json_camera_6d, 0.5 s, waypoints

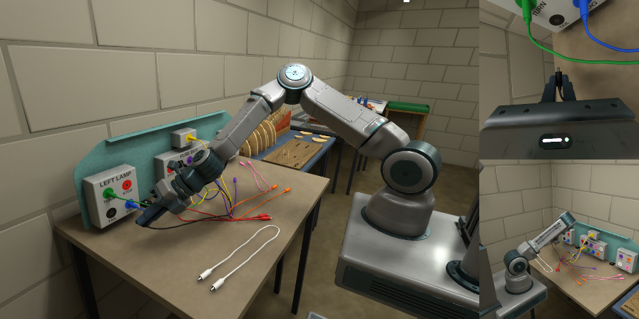R -252 162 680, -75 66 -1, 36 41 84, 12. Base. Camera 492, 4 -93 -37
{"arm": {"position": [-0.252, 0.162, 0.680], "rotation": [-0.557, -0.628, 0.544, 0.356, 0.412, 0.839], "gripper": 0.012}, "base": [0.000, 0.000, 0.000]}

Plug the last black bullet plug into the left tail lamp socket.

{"arm": {"position": [-0.318, 0.157, 0.715], "rotation": [-0.555, -0.631, 0.542, 0.356, 0.409, 0.840], "gripper": 0.000}, "base": [0.000, 0.000, 0.000]}
